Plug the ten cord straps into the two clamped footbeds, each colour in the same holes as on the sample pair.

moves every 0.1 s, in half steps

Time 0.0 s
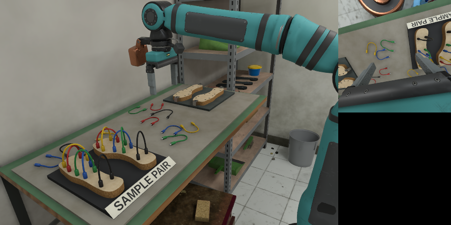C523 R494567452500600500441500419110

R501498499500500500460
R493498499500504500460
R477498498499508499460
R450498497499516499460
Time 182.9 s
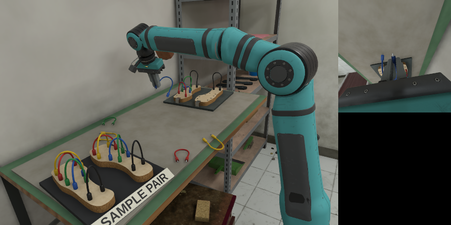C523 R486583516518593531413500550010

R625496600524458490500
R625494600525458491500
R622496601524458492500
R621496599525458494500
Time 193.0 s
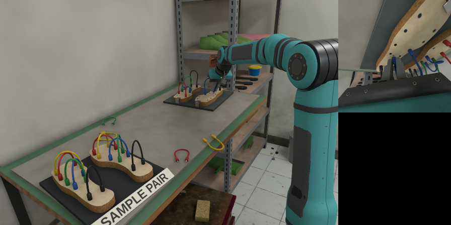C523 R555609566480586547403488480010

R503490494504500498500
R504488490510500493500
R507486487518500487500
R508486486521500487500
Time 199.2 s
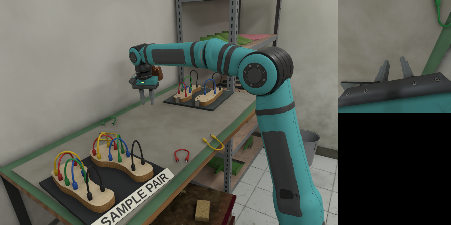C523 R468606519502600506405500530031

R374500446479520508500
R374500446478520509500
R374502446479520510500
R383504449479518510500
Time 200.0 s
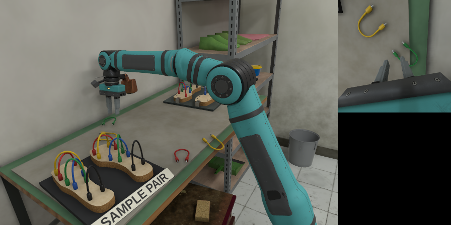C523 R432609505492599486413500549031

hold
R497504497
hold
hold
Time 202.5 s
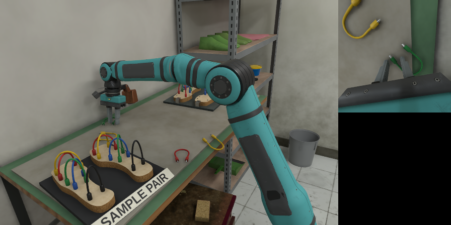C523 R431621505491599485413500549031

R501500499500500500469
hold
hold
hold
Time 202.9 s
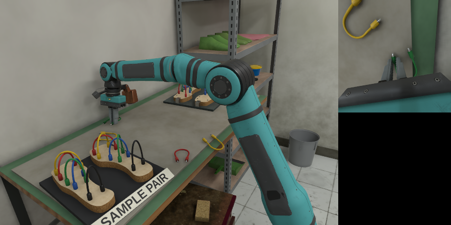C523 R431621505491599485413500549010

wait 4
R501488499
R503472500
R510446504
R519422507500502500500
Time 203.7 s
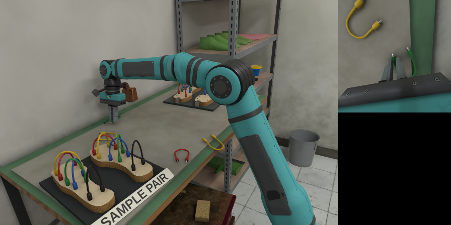C523 R432617505491599485413500549010

R536408515501502499500
R550400523503504497500
R573410537508508494500
R589428546514512491500
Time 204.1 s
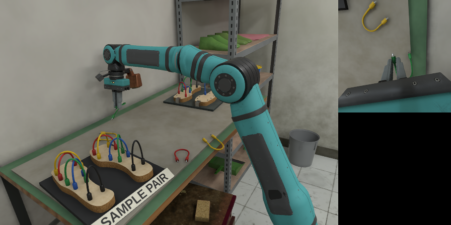C523 R439601509492599487414500551010

R607448556521518487500
R617462562525520482500
R623468565526522481500
R626474568528524480500
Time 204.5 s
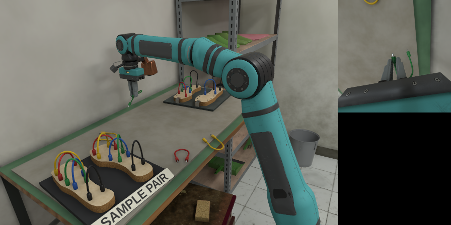C523 R459594520501600501421500561010

R627474566526524478500
R630474566528524477500
R630472566526524475500
R630472566525524474500
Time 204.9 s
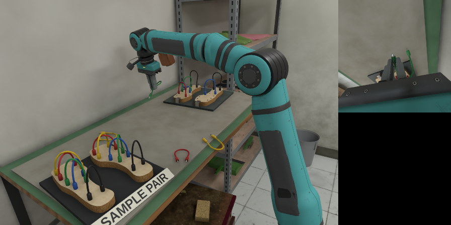C523 R481590531515598515430500572010

R629470565523524473500
R630472564522524471500
R630472564522524471500
R629470562521522473500
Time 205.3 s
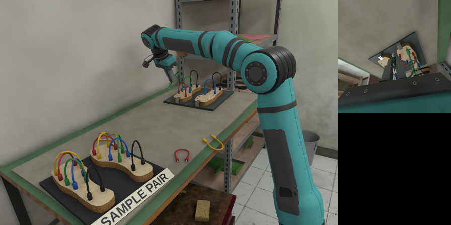C523 R504585543533591523442500581010

R629470562519522471500
R630468561518524470500
R629470559518524470500
R629472557516524469500
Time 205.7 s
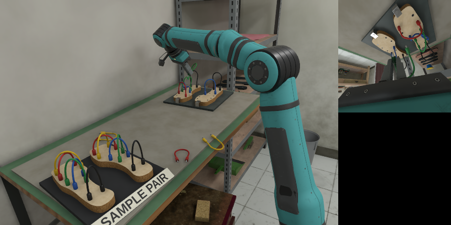C523 R527580554551582527454500589010

R626482545516522469500
R621496530513522469500
R602518509511518474500
R582540493508514480500
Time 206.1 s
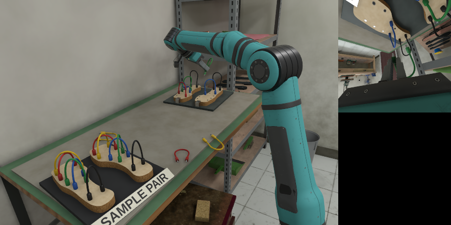C523 R548579560568569525466500594010

R553560485505510486500
R531572482
R514578486
R507578487
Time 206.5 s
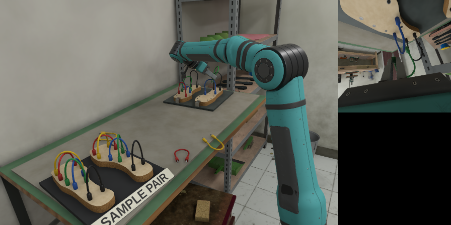C523 R555591557573564523470500595010

R503566489
R500552492
R498530493
R500514494
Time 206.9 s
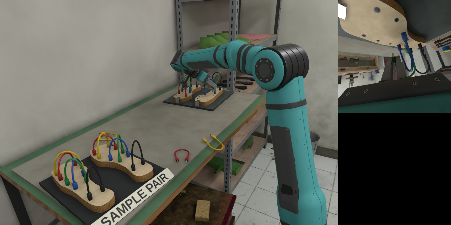C523 R555602556573564523470500595010

R500504494
R500500497
hold
hold
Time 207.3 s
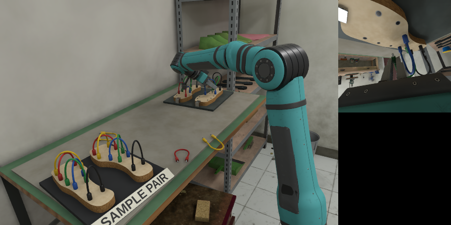C523 R555603556573565523470500595010

hold
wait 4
R500496494
hold
hold
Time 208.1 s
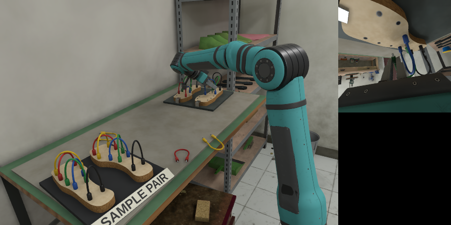C523 R555602556573564523470500595010

hold
hold
R503514497500500500508
R504528496
R507532496
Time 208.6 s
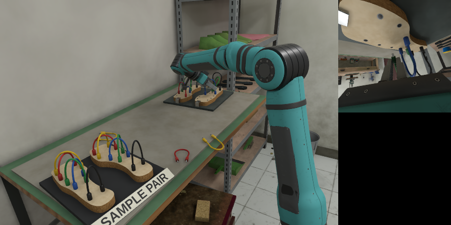C523 R556605556573564523470500595011

R508524497
R508514500
R508508500
R506504500
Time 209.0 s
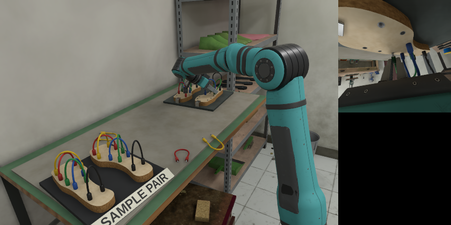C523 R557609556573565523470500595011

R503502497
R496500496
R489500495
R484498493
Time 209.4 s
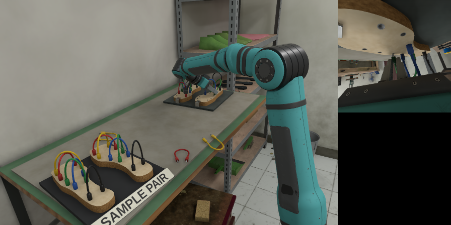C523 R557609556573564523470500595011

R483498492
R486498492
R487498493
hold
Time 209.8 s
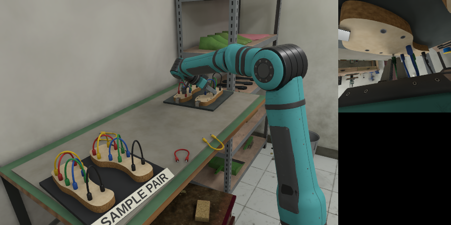C523 R555609555574564523470500595011

R496500496
R500502497
R501502499
hold
R501502499
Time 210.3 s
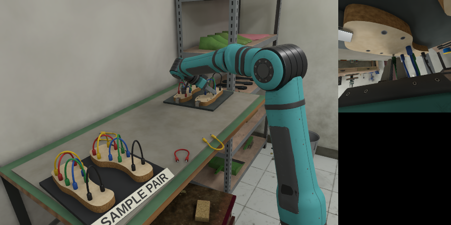C523 R554609555573564523470500595011

hold
hold
R501502499501500501490
R503504500500500503500
R503510500
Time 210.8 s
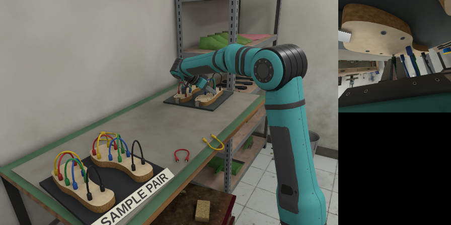C523 R555609555573564523470500595010

R503514500
R504520501499500504500
R506524500
R507524501499500507500
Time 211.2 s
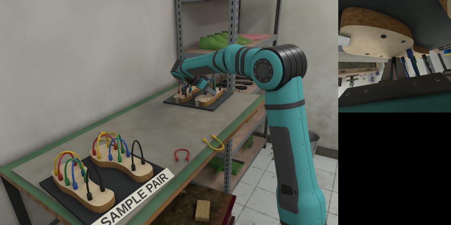C523 R555611555572565523470500595010

R507524501
hold
R507520501497500503500
R504512501499500499500
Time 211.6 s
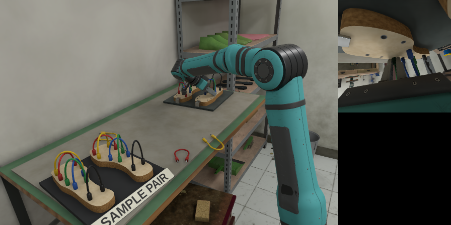C523 R555611555571566523470499595010

R503504500500500497500
R501502499
hold
hold
R501498499500500500500
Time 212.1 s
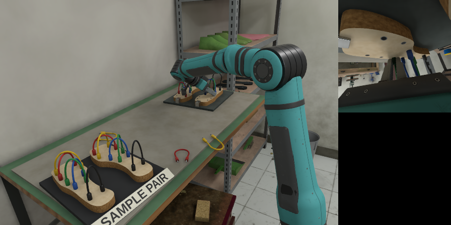C523 R555611555573565523470500595010

R500496497
hold
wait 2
R500496497500500500512
hold
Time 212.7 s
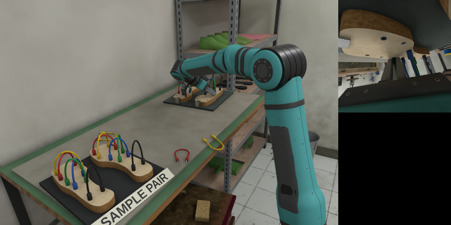C523 R555611555573565522470501595014

hold
hold
R497494497
R491488495
R481480491
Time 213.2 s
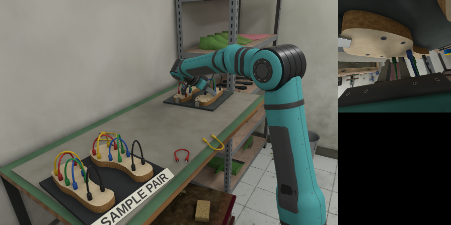C523 R554611555573565522470501595022

R470468488500498500500
R460460487499494501500
R452454487496488502500
R453452494494482503500
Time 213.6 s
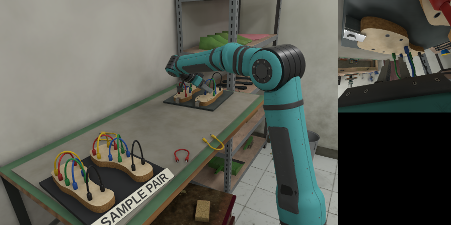C523 R548605554572565524467502594022

R458456507490474504500
R471464519487470505500
R481474532486468503500
R489482534487472502500
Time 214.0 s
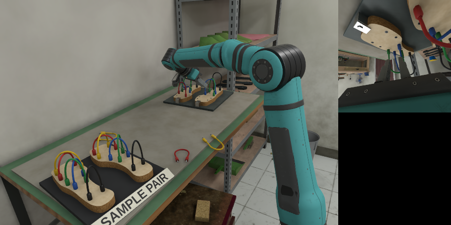C523 R541599557566569531452507587022

R496488533492480500500
R501492523496486502500
R503496511
hold
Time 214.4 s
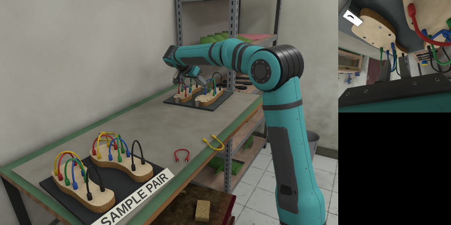C523 R541598562562571534443510582022

hold
hold
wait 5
R507504501
R516512507499500501500
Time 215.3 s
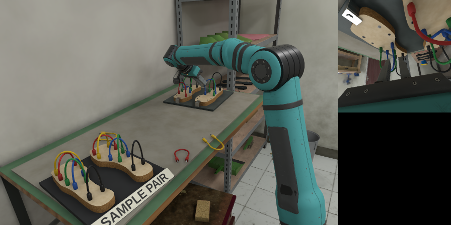C523 R541598562562571534443510581022

R526524514499500504500
R533532518497500506500
R534536516499500507500
R533534515
